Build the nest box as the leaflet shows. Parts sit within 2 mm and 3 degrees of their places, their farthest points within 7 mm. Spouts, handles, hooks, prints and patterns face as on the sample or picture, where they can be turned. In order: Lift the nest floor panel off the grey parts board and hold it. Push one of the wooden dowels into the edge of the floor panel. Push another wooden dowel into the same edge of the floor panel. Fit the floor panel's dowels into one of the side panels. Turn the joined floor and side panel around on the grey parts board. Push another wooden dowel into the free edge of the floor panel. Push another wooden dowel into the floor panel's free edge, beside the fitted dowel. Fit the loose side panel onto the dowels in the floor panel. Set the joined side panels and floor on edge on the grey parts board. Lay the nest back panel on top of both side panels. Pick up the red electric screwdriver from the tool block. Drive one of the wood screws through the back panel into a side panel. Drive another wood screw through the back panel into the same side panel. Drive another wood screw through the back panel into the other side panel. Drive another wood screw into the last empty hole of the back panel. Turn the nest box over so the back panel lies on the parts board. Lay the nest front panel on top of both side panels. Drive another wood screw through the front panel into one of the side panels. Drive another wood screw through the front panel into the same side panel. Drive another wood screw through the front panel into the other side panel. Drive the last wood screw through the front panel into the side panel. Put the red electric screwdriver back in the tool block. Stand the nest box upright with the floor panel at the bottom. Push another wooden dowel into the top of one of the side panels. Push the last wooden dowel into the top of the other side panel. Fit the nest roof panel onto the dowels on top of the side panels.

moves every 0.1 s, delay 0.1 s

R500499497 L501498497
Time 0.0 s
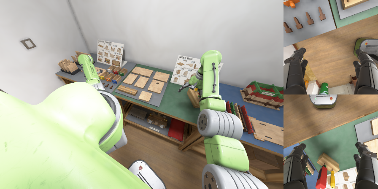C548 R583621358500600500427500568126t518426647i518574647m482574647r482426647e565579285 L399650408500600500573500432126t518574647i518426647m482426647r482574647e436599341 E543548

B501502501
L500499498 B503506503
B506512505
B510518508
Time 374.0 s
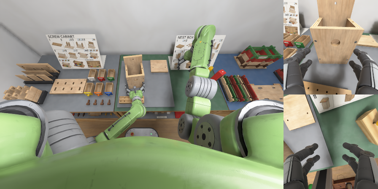C565 R581643374499600500597501476064t518460646i518540646m482540646r482461646e563592300 L486663344486544589599500515111t519567647i518440647m482441647r482559646e438626236 E500565

L495496497482500497500t500490500i500512500m500512500r500487500
L495495497482500497500t500491500i500512500m500512500r500488500
L495496496482500498500t500492500i500512500m500512500r500488500
L495497495482500498500t500491500i500512500m500512500r500488500
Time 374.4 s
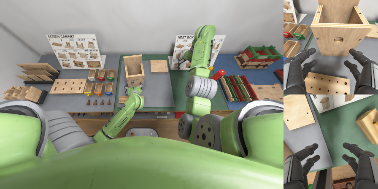C565 R581643374499600500597501476064t518460646i518540646m482540646r482461646e563592300 L484662342489567574599500515085t519555647i518454647m482454647r482545646e441622236 E500565

L495497495482500497500t500491500i500512500m500512500r500488500
L495497495482500497500t500490500i500512500m500512500r500488500
L494497495482500498500t500490500i500512500m500512500r500488500
L494497495482500498500t500490500i500512500m500512500r500488500
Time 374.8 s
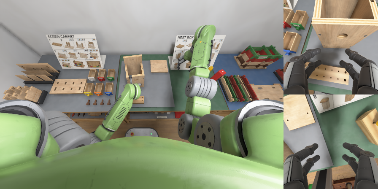C565 R581643374499600500597501476064t518460646i518540646m482540646r482461646e563592300 L482662340492584553599500515060t519544647i518468647m482468647r482532647e446618240 E500565

L494498494482500497500t500488500i500512500m500512500r500488500
L494498494482500497500t500488500i500505500m500505500r500495500
L494498495482499498500t500487500i500505500m500505500r500495500
L494498495482499498500t500487500i500504500m500504500r500497500
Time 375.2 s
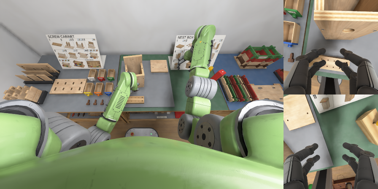C565 R581643374499600500597501476064t518460646i518540646m482540646r482461646e563592300 L480661337496596529599500515035t519530647i518479647m482479647r482520647e451613248 E500565

L494498494483499497500t500496498i500507498m500507498r500493498
L492501493485496497500t500484493i500526489m500526489r500474489
L490505492489493498500t500496500i500501500m500501500r500499500
L488509490493489499500t500486496i500515494m500515494r500485494
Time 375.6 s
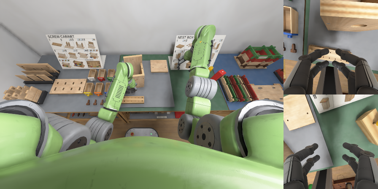C565 R581643374499600500597501476064t518460646i518540646m482540646r482461646e563592299 L477662334499600505598500519006t519515643i518494642m482493642r482507642e454609257 E500565

L486513489497486499500t500506503i500487505m500489504r500511504
L485515488499484500500t500504502m500491503
L485517487499483500500
L486517488500483500500
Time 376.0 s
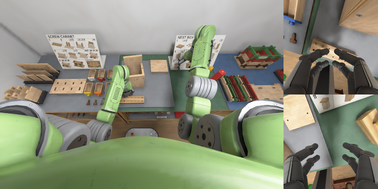C565 R581643374499600500597501476064t518460646i518540646m482540646r482461646e563592300 L471668329500600500592500540014t519517646i518486646m482486646r482514646e453611255 E500565

L488517490500485500500
L490516493500490501500
L494514495500494501500
L497510497500497500500
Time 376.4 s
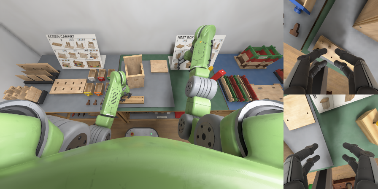C565 R581643374499600500597501476064t518460646i518540646m482540646r482461646e563592300 L466675326500600500582501557018t519518647i518483646m482483646r482517646e451615250 E500565

L499506498
hold
hold
hold
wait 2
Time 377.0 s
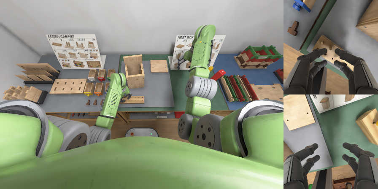C565 R581643374499600500597501476064t518460646i518540646m482540646r482461646e563592300 L466677325500600499581500558018t519518647i518483646m482483646r482517646e451616250 E500565

L499502499
L499504499501500500500
L499506498
L500507498
L500507498
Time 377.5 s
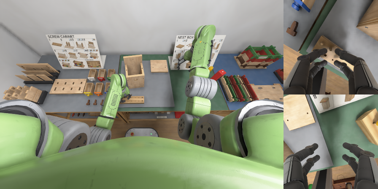C565 R581643374499600500597501476064t518460646i518540646m482540646r482461646e563592300 L466679325500600500581500558018t519518647i518483646m482483646r482517646e451617249 E500565

L500506499
L499505499
L499503499
hold
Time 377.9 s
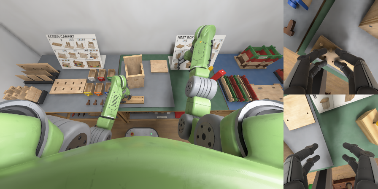C565 R581643374499600500597501476064t518460646i518540646m482540646r482461646e563592300 L466682325500600500581500558018t519518647i518483646m482483646r482517646e451618249 E500565

hold
Lt500497500i500502500m500502500r500498500
Lt500495500i500504500m500505500r500496500
Lt500495500i500505500
Lt500495500i500505500m500505500r500496500
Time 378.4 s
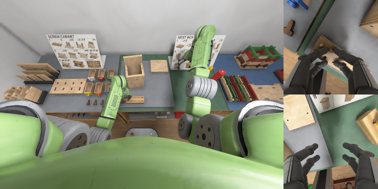C565 R581643374499600500597501476064t518460646i518540646m482540646r482461646e563592300 L466682325500600500581500558013t519514647i518485646m482486647r482515646e451618249 E500565

Lt500495500i500505500m500505500r500496500
Lt500495500i500505500m500505500r500496500
Lt500497500i500502500m500505500r500496500
Lt500501500i500500499m500505500r500496500
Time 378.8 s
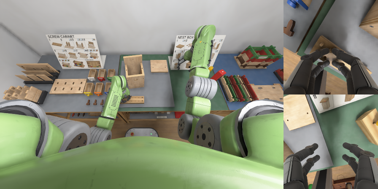C565 R581643374499600500597501476064t518460646i518540646m482540646r482461646e563592300 L466682325500600500581500558005t519510647i518489647m482491647r482511646e451618249 E500565

Li500500499m500504500r500496500
Lr500496500
Lt500496499i500504499m500503499r500498499
Lt500492497i500509497m500508496r500493496
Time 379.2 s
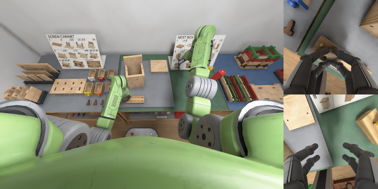C565 R581643374499600500597501476064t518460646i518540646m482540646r482461646e563592300 L466682325500600500581500558007t519511647i518488646m482494647r482508647e451618249 E500565

Lt500491497i500511496m500511495r500491495
Lm500510495
Li500511496
hold
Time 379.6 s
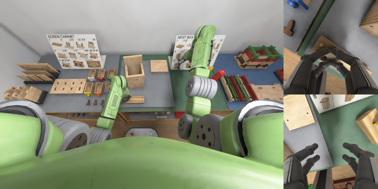C565 R581643374499600500597501476064t518460646i518540646m482540646r482461646e563592300 L466682325500600500581500558003t519509647i518489646m482495646r482507646e451618249 E500565

hold
L500498499
L500495499
Re500499501 L500490500e500504502
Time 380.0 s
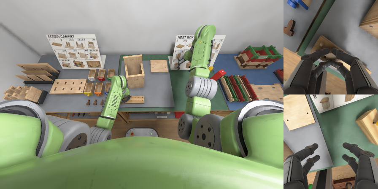C565 R581643374499600500597501476064t518460646i518540646m482540646r482461646e563592300 L466682325500600500581500558003t519509647i518490647m482495646r482507646e451618249 E500565

L501484502
L502476508
L503468515
L505462522
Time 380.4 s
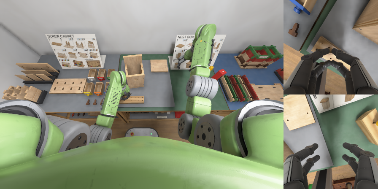C565 R581642374499600500597501476064t518460646i518540646m482540646r482461646e563590300 L467672328500600501581500558003t519509647i518490647m482495646r482507646e452617251 E500565

L507458526
L508455528500501500500
L508454528
L507455527
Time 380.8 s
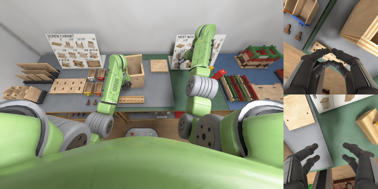C565 R581642374499600500597501476064t518460646i518540646m482540646r482461646e563590300 L470654339500600500582500558003t519509647i518490647m482495646r482507646e454609263 E500565

L507455528
L507455528501501500500
L508455527e508474535
L510459525500502499500
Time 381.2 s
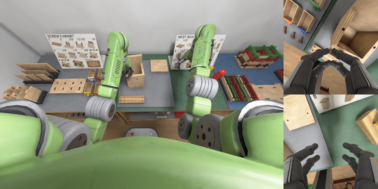C565 R581642374499600500597501476064t518460646i518540646m482540646r482461646e563591299 L473635352500600501582500557003t519509647i518490647m482495646r482507646e457598278 E500565

L514465522500504499500
L519475516501508500500
L524483510501511500500
L527491504501513500500
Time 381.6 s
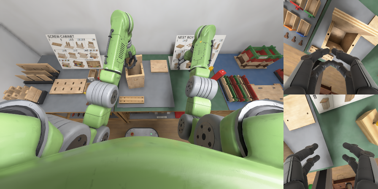C565 R581643373499600500597501476064t518460646i518540646m482540646r482461646e563591299 L481622361500600500587500549003t519509647i518490647m482495646r482507646e462587290 E500565

L527496500501514500500
L525501501501514499500
L523506505501514499500
L521513511501512499500
